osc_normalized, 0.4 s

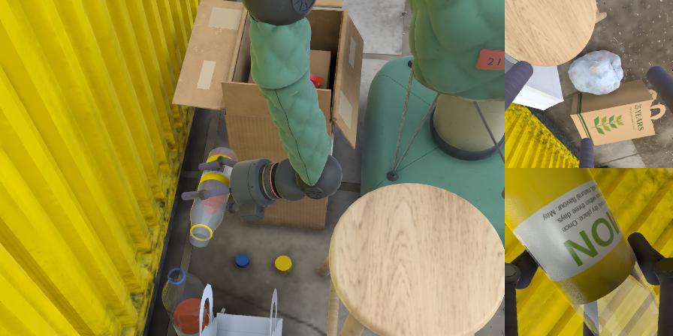R 355 -539 427, -7 -89 -46, 28 42 -86, 77. L 553 -55 730, 0 0 -100, 0 100 0, 102. Camera 947 -302 1443, -53 -12 -84, -13 99 -6

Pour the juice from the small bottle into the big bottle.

[-0.004, -0.060, -0.034, 0.002, 0.018, 0.000, -0.46, 0.000, 0.000, 0.000, 0.000, 0.000, 0.000, -1.00]
